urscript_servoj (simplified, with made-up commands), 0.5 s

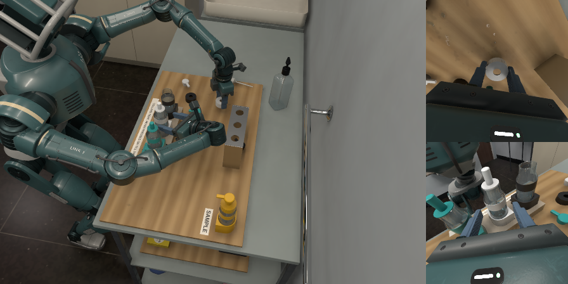R joints 77 8 -77 51 -39 112 -97, 415 15 115, -85 40 -35, 43 90 -1, 66. L joints 109 29 -123 71 -66 74 64, 570 215 55, 0 0 -100, 50 -87 1, 44. Torso joints 263. Base. Camera 681 -761 1004, -9 63 -78, 98 18 3
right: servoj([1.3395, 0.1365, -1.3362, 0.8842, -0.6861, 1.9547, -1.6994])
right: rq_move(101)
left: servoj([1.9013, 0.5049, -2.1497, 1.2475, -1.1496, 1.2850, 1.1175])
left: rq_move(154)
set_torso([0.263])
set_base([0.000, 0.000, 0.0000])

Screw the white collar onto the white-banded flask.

right: servoj([1.3422, 0.1377, -1.3345, 0.8868, -0.6837, 1.9551, -1.6954])
left: servoj([2.1233, 0.4984, -2.0891, 1.3500, -1.0468, 1.4715, 1.2171])
left: rq_move(176)
set_torso([0.261])
set_base([0.000, 0.000, -0.0005])
